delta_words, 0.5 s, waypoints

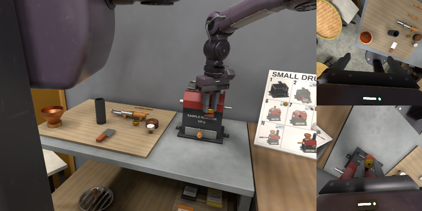R 191 290 732, 0 100 0, -92 0 -40, 26. L -413 87 827, 0 100 0, 100 0 -6, 110. Base. Camera 439, 1 36 93, 100 -2 0

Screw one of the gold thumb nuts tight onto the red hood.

R right 1 down 2 near 2 cw 25 close 6 L right 1 B500500500
